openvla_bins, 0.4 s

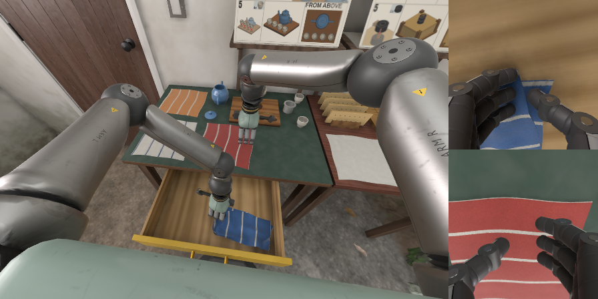R 94 -55 702, 0 62 78, -12 78 -62, 30, tips 0 -25 145, 23 22 146, 0 23 147, -23 23 146. L -16 257 694, -2 65 76, 37 -70 61, 12, tips 0 14 143, 23 -15 146, 0 -16 145, -23 -15 145. Base. Camera 1376, 0 -62 -78

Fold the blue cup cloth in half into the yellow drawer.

128 128 128 128 128 128 61 128 128 128 128 128 128 128 128 128 128 128 128 130 126 130 128 128 128 23 128 127 129 128 132 129 128 132 128 128 131 128 128 128 128
